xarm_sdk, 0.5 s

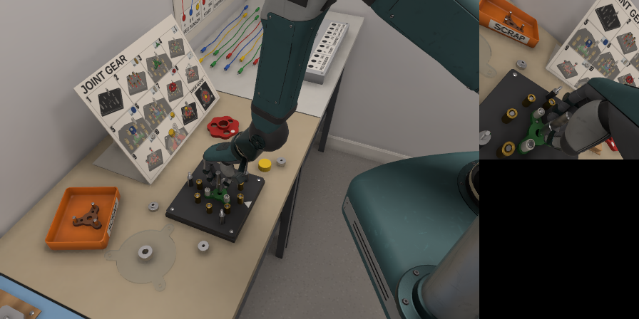R 393 360 72, 0 0 -100, 70 71 0, 11, tips 15 34 124, 24 60 125, 7 59 125. Base. Camera -177 401 733, 69 -11 -72, -15 -99 1
arm.set_servo_cartesian([392.8, 359.5, 71.9, -179.8, 0.0, 135.4])
arm.set_gripper_position(94)
arm.move_thumb(15.0, 33.8, 123.7)
arm.move_index(24.5, 60.2, 125.5)
arm.move_middle(6.7, 58.7, 125.1)
base.move(0.0, 0.0, 0.0)

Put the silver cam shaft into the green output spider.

arm.set_servo_cartesian([394.3, 359.7, 63.2, -182.7, -0.3, 134.9])
arm.set_gripper_position(0)
arm.move_thumb(16.1, 45.4, 120.0)
arm.move_index(22.9, 53.3, 123.2)
arm.move_middle(6.0, 54.2, 122.7)
